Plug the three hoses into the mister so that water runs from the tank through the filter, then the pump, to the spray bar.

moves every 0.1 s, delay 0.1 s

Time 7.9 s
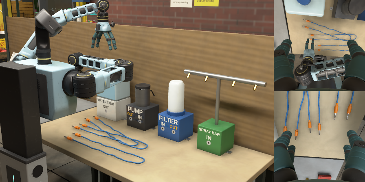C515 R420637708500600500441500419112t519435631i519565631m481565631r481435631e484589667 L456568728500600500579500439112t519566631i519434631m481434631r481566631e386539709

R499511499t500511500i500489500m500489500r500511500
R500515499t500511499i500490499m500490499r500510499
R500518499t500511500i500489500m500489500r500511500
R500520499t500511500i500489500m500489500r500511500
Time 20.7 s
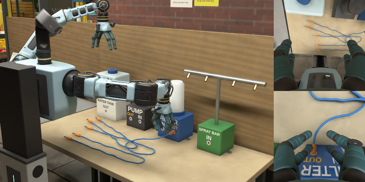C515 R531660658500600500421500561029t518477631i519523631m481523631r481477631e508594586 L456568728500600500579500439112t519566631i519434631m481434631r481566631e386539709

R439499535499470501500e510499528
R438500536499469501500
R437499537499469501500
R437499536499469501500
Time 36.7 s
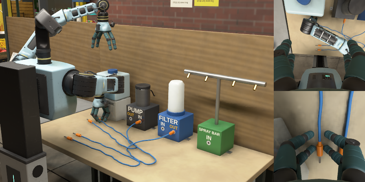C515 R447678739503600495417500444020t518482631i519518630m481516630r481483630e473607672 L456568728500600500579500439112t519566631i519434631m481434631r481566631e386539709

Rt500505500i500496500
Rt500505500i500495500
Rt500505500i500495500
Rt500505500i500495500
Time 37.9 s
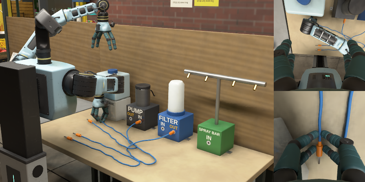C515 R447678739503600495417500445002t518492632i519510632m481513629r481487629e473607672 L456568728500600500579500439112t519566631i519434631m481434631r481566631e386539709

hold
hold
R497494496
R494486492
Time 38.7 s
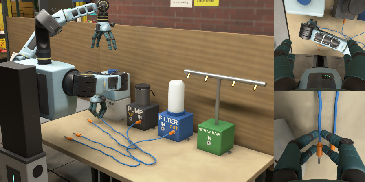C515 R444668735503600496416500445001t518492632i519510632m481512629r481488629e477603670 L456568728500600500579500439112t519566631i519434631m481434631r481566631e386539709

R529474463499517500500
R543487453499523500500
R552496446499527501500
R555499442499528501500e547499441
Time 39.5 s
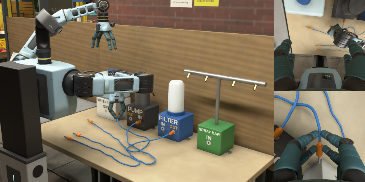C515 R476659701500600496400500500001t518492632i519510632m481512629r481488629e507597638 L456568728500600500579500439112t519566631i519434631m481434631r481566631e386538709

R556500443498530500500e512497431
R556500442499530500500e505498432
R555503441499529500500e499497432
R554508442499529500500
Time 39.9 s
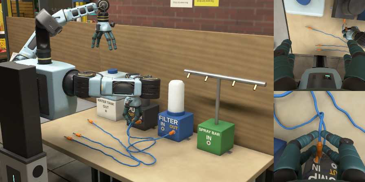C515 R497660681498600496407499536001t518492632i519510632m481512629r481488629e513596612 L456568728500600500579500439112t519566631i519434631m481434631r481566631e386539709

R550517449499526500500
R544524458499522500500
R531520472499515499500
R519511485499509499500
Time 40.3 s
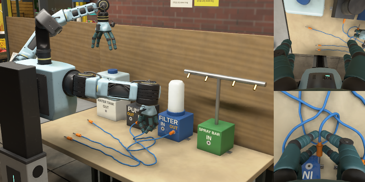C515 R515666664495600497423498563001t518492632i519510632m481512629r481488629e511596592 L456568728500600500579500439112t519566631i519434631m481434631r481566631e386539709

R508503495
hold
hold
hold
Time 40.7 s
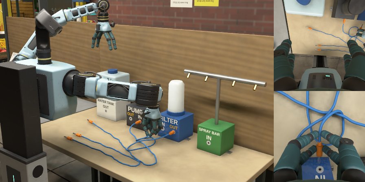C515 R518668662496600496426499567002t518492632i519510632m481512629r481488629e510596590 L456568728500600500579500439112t519566631i519434631m481434631r481566631e386539709

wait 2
R498499500
hold
R498499501
hold
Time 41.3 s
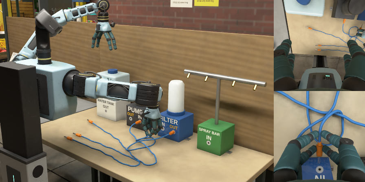C515 R518668662496600496426500567002t518492632i519510632m481512629r481488629e510596590 L456568728500600500579500439112t519566631i519434631m481434631r481566631e386539709

hold
hold
R502499504
R506499508499501500500
R509500511
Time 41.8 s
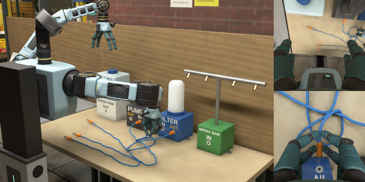C515 R518668662496600496426499567002t518492632i519510632m481512629r481488629e510596590 L456568728500600500579500439112t519566631i519434631m481434631r481566631e386539709

R509500512
R509499511500500499500
R508499509501500498500
R508499508502500498500
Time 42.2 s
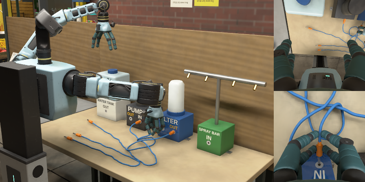C515 R522668666495600495427500568002t518492632i519510632m481512629r481488629e511597595 L456568728500600500579500439112t519566631i519434631m481434631r481566631e386539709

R509499509503500497500
R510499510503500497500
R511499511503500497500
R511500512
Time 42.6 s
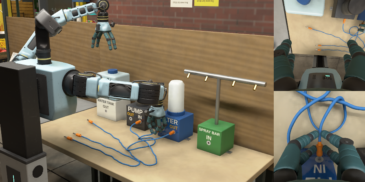C515 R525668669498600497426500568002t518492632i519510632m481512629r481488629e512597597 L456568728500600500579500439112t519566631i519434631m481434631r481566631e386539709

R513499514502500498500
R512500513
hold
R503500504
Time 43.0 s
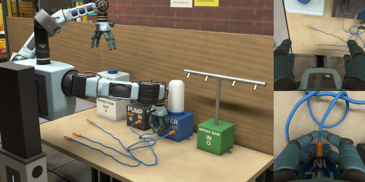C515 R528668672498600499426500567002t518492632i519510632m481512629r481488629e512598600 L455567727500600500579500439112t519566631i519434631m481434631r481566631e386539709

R500500500
R498500499
R497500498
hold
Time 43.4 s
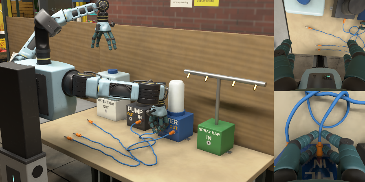C515 R527668672499600499426500567002t518492632i519510632m481512629r481488629e512598599 L456568728500600500579500439112t519566631i519434631m481434631r481566631e386539709

hold
hold
Rt500535473i500453455m500458465r500541465
Rt500517488i500470479m500474485r500525485
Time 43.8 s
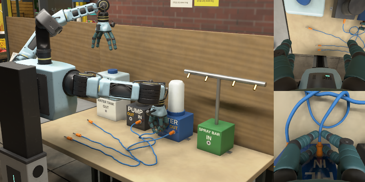C515 R527668672500600500426500567002t518492632i519510632m481512629r481488629e512598598 L456568728500600500579500439112t519566631i519434631m481434631r481566631e386539709

Rt500494497i500500496m500500499r500500499
Rt500486499i500512499m500510502r500490502
Rt500484500i500515500m500511502r500489502
Ri500517501m500512502r500489502
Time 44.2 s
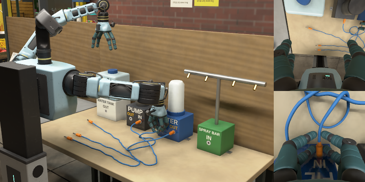C515 R527668672500600500426500567013t518484630i519514630m481516630r481483630e512598598 L456568728500600500579500439112t519566631i519434631m481434631r481566631e386539709

Rt500496501i500507501m500505501r500495501
Ri500501500m500501500r500499500
R497496498
R494492495
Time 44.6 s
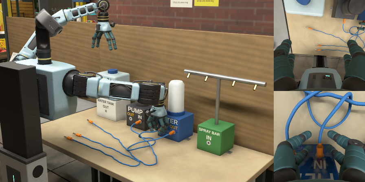C515 R527668671500600500426500568031t518477631i519524631m481524631r481476631e512598598 L456568728500600500579500439112t519566631i519434631m481434631r481566631e386539709

R491486492
R488479490
R483478494500498500500
R478483502499494500500e501493501
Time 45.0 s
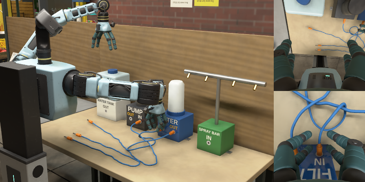C515 R524663669500600500426500568030t518477631i519523631m481523631r481477631e511596595 L456568728500600500579500439112t519566631i519434631m481434631r481566631e386539709

R468490515499488500500
R457496527499482501500
R448498535499478501500
R443499539499475501500
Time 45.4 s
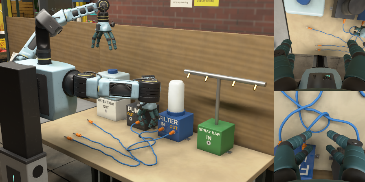C515 R512659675500600499416500554030t518477631i519523631m481523631r481477631e512595598 L456568728500600500579500439112t519566631i519434631m481434631r481566631e386539709

R441499541499474501500e503501552
R441499542499474501500
R442499543499474501500
R443500544499474501500
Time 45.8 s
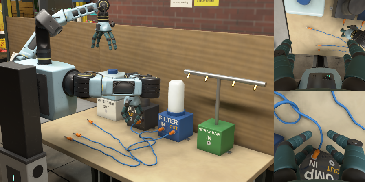C515 R491659689500600497403501525030t518477631i519523631m481523631r481477631e513596616 L456568728500600500579500439112t519566631i519434631m481434631r481566631e386539709

R443500544499474501500
R443499544500475500500e478500562
R443499543500475500500
R442499543500474500500
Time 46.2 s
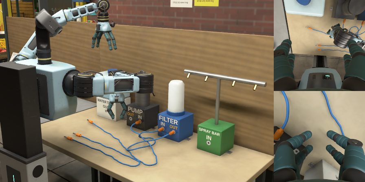C515 R471659705501600495400500493030t518477631i519523631m481523631r481477631e507597638 L456568728500600500579500439112t519566631i519434631m481434631r481566631e386539709

R441502542500474500500
R440506541500474500500
R443513538500476500500
R448519533500478500500e452509539
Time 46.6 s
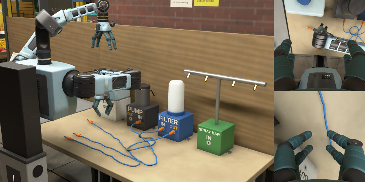C515 R450661720503600494408500461030t518477631i519523631m481523631r481477631e493598659 L456568728500600500579500439112t519566631i519434631m481434631r481566631e386539709

R460519525501483500500e461508527
R474513516501489501500e474506516
R488506507
R496502502
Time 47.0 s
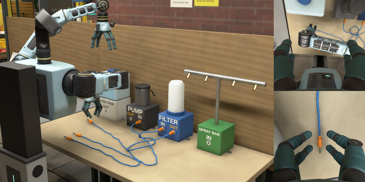C515 R436667729504600494417499444030t518477631i519523631m481523631r481477631e478601670 L455568728500600500579500439112t519566631i519434631m481434631r481566631e386539709

R500500500501500500500
hold
hold
hold
hold
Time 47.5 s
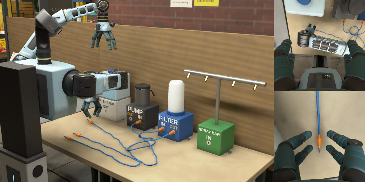C515 R436667729503600494418500443030t518477631i519523631m481523631r481477631e477601670 L456568728500600500579500439112t519566631i519434631m481434631r481566631e386539709

hold
R501499498
hold
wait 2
R500507499
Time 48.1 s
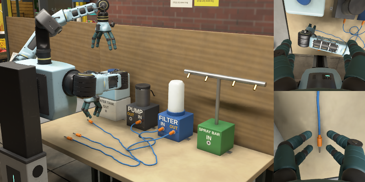C515 R436667729503600495418500443030t518477631i519523631m481523631r481477631e478601670 L456568728500600500579500439112t519566631i519434631m481434631r481566631e386539709

R500515500501499500500t500504500i500496500m500495500r500505500
R499523500t500510497i500486496m500485496r500515496
R499526500t500504500i500496500m500496500r500504500
R499523500t500511496i500484494m500483494r500517494
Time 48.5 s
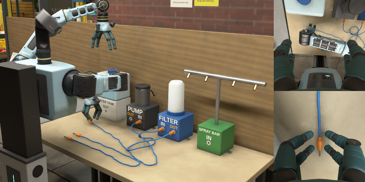C515 R436673729503600495418500443018t518483630i519517630m481516630r481484630e477603670 L456568728500600500579500439112t519566631i519434631m481434631r481566631e386539709

R499516499t500498502i500503502m500504502r500496502
R500508499t500497501
R500505499m500508502r500492502
Rt500504501i500498502m500502501r500498501
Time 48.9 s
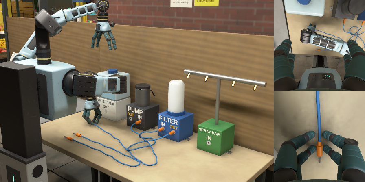C515 R436678729503600495418500443016t518483631i519515630m481516630r481484630e476607670 L456568728500600500579500439112t519566631i519434631m481434631r481566631e386539709

Rt500505500i500496500
Ri500495500m500502501r500498501
Rt500506500i500494500
Ri500495500
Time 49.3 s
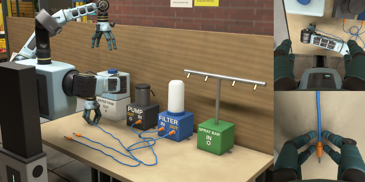C515 R436678729503600496418500443010t518487631i519513631m481516630r481484630e476607670 L456568728500600500579500439112t519566631i519434631m481434631r481566631e386539709

Rt500505500i500495500
Rt500506500i500494500
Rt500506500
Rt500507499i500493499
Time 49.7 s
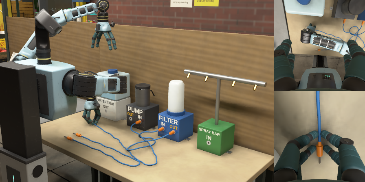C515 R436678729503600496418500443003t518491632i519510632m481516630r481484630e476607670 L456568728500600500579500439112t519566631i519434631m481434631r481566631e386539709

Rt500511495i500485493m500489497r500511497
Rt500525484i500464476m500467482r500533482
Rt501536472i500451454m500454463r500546463
Rt501539468i500449448m500453458r500547458
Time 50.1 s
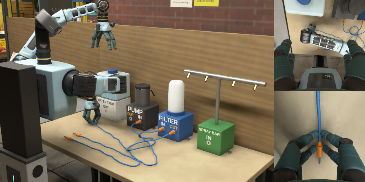C515 R436678729503600495418500443002t518491633i519510633m481513630r481487630e476607670 L456568728500600500579500439112t519566631i519434631m481434631r481566631e386539709

Rr500546458
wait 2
R500495499
R500486499
R500471499500501500500
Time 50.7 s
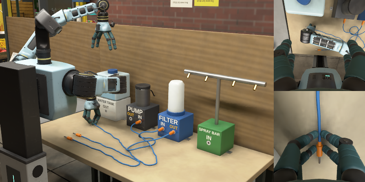C515 R436678729503600495418500443002t518491632i519509632m481512630r481488630e476607670 L456568728500600500579500439112t519566631i519434631m481434631r481566631e386539709

R499460499500502500500e506479500
R499457499500507500500
R500462501500513500500
R501476503500523500500i500450448
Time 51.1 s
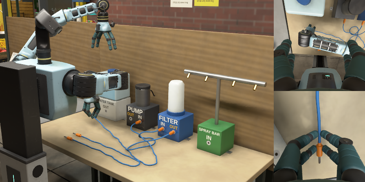C515 R436666730503600496416500445002t518491632i519509632m481512630r481488630e478600670 L456568728500600500579500439112t519566631i519434631m481434631r481566631e386539709

R502490504500531500500
R502502505500537500500
R502508504500540500500
R501511504500541500500e496506502
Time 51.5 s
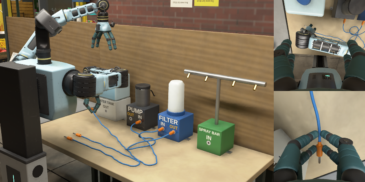C515 R437660731502600495403500477002t518491632i519509632m481512630r481488630e478599670 L456568728500600500579500439112t519566631i519434631m481434631r481566631e386539709

R501512504500541500500e496506502
R501513504500540500500e497505501
R501512503500539500500
R501509504501536500500
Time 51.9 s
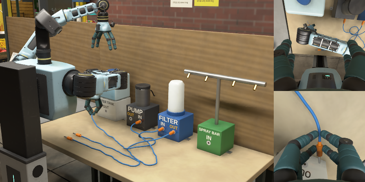C515 R437665733499600494404500528002t518492632i519509632m481512630r481488630e477601671 L456568728500600500579500439112t519566631i519434631m481434631r481566631e386539709

R502506504501531500500
R502503504501522500500
R502501502500513500500
R501500501500506500500
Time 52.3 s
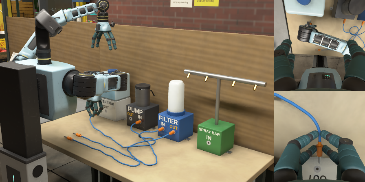C515 R438667735497600496423500563002t518492632i519509632m481512630r481488630e477603671 L456568728500600500579500439112t519566631i519434631m481434631r481566631e386539709

hold
hold
hold
R503499503
R507499507500500501500
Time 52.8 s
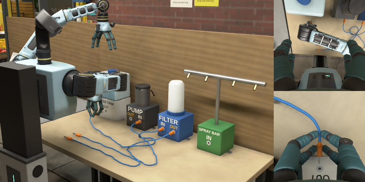C515 R438668735496600496426500567002t518492632i519509632m481512630r481488630e476603671 L456568728500600500579500439112t519566631i519434631m481434631r481566631e386539709

R509499510
R509500510
R508500509501500499500
R507500508502500498500
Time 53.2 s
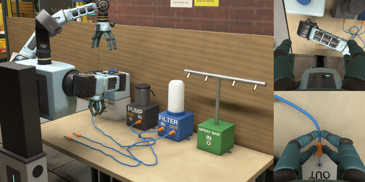C515 R441668739495600495426500567002t518492632i519510632m481512630r481488630e475603672 L456568728500600500579500439112t519566631i519434631m481434631r481566631e386539709

R508499508504500496500
R509500508506500495500
R510500509507500494500
R511500510507501494500
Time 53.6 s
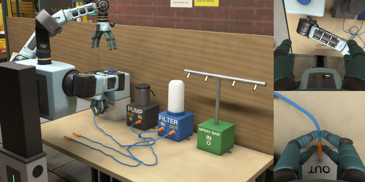C515 R444668742498600498426500567002t518492632i519510632m481512630r481488630e474603672 L456568728500600500579500439112t519566631i519434631m481434631r481566631e386539709

R512500512
R514499513503501497500
R515500514
hold
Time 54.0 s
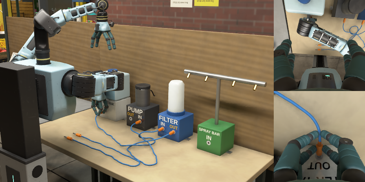C515 R446668744503600505426500567001t518492632i519510632m481512630r481488630e473603672 L455567727500600500579500439112t519566631i519434631m481434631r481566631e386539709

R504500503
R501500499
R499500498
R498500497
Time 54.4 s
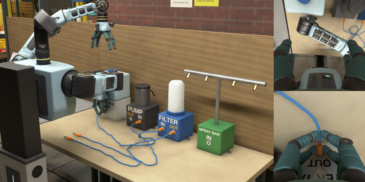C515 R447668745504600505426500567001t518492632i519510632m481512630r481488630e473603672 L455567728500600500579500439112t519566631i519434631m481434631r481566631e386539709

hold
hold
hold
hold
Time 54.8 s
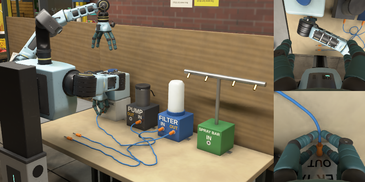C515 R447668745504600505426500567001t518492632i519510632m481512630r481488630e474603672 L456568728500600500579500439112t519566631i519434631m481434631r481566631e386539709

hold
Rt501538470i500450449m500455459r500545459
Rt501528480i500459466m500463473r500537473
Rt501505494i500486490m500487493r500513493
R498500498500500500500t501488499i500510498m500508501r500492501
Rt501485500i500515499m500511501r500489501
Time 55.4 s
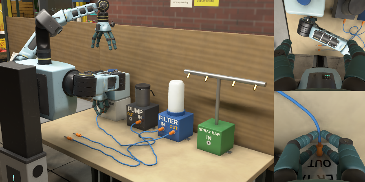C515 R447668745504600505426500567002t518491631i519509632m481513630r481488630e474603672 L456568728500600500579500439112t519566631i519434631m481434631r481566631e386539709

Rt500484501i500517500m500511501r500488501
Rt500491501i500510501r500492501
R500499499t500499500i500503500m500502500r500497500
R500498498r500501500
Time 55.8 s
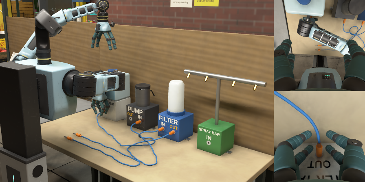C515 R446668745504600505426500567032t519475631i519523631m481523631r481477631e474603672 L455568728500600500579500439112t519566631i519434631m481434631r481566631e386539709

R498495496i500499500m500499500r500501500
R495490493e505492498
R491482490
R489477487500498500500
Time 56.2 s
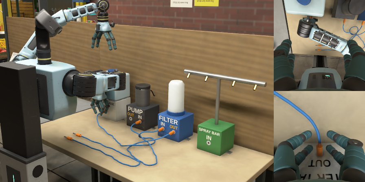C515 R446667744504600505426499567030t519477631i519523631m481523631r481477631e475602672 L456568728500600500579500439112t519566631i519434631m481434631r481566631e386539709

R487480484499493501500
R486487481498486501500
R482494475498477501500
R478497470498468501500
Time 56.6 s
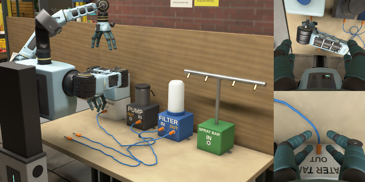C515 R442660739503600505421499561030t519477631i519523631m481523631r481477631e479598670 L456568728500600500579500439112t519566631i519434631m481434631r481566631e386539709

R475499465497463501500
R473499463496460501500e508497495
R472499461496459501500 Le502501501
R470499459496459500500
